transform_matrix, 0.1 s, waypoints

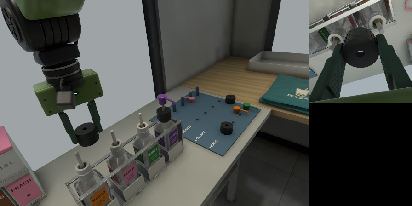R 813 231 254, 0 1 -100, -9 100 1, 45. Base. Camera 440 238 500, 78 -39 -49, -51 -85 -13
matrix: -0.995 -0.095 -0.001 0.813 -0.095 0.995 0.009 0.231 0.001 0.009 -1.000 0.254; gripper: 0.045
base: 0.000 0.000 0.000

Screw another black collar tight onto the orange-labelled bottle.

matrix: -0.996 -0.092 -0.002 0.810 -0.092 0.996 0.007 0.267 0.001 0.007 -1.000 0.227; gripper: 0.037
base: 0.000 0.000 0.001
